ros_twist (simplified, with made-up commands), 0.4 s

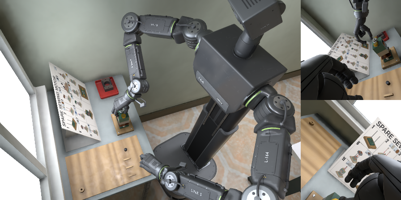R 413 -239 196, 0 0 -100, 98 -19 0, 24, tips 13 22 104, 20 58 105, 5 58 105, -8 34 55, -17 33 50. L 443 63 257, 7 -28 -96, -24 93 -29, 19, tips 13 -23 105, 20 -55 106, 6 -55 105, -8 -34 55, -18 -33 50. Base. Camera 661 303 1220, -34 -44 -83, -85 52 8

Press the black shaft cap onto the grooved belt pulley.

right_twist: {linear: {x: 0.057, y: 0.156, z: -0.138}, angular: {x: 0.00, y: 0.00, z: 0.00}}
right_gripper: {position: 0.025}
right_thumb: {thumb_x: 0.000, thumb_y: -0.004, thumb_z: 0.001}
right_index: {index_x: 0.000, index_y: 0.001, index_z: 0.003}
right_middle: {middle_x: 0.000, middle_y: 0.004, middle_z: 0.001}
right_ring: {ring_x: 0.000, ring_y: 0.000, ring_z: 0.000}
right_little: {little_x: 0.002, little_y: -0.003, little_z: -0.001}
left_twist: {linear: {x: 0.001, y: 0.001, z: 0.000}, angular: {x: 0.00, y: 0.00, z: 0.00}}
left_gripper: {position: 0.020}
left_thumb: {thumb_x: 0.000, thumb_y: 0.000, thumb_z: 0.000}
left_index: {index_x: 0.000, index_y: 0.000, index_z: 0.000}
left_middle: {middle_x: 0.000, middle_y: 0.000, middle_z: 0.000}
left_ring: {ring_x: 0.000, ring_y: 0.000, ring_z: 0.000}
left_little: {little_x: 0.000, little_y: 0.000, little_z: 0.000}
cmd_vel: {linear: {x: 0.000, y: 0.000}, angular: {z: 0.000}}
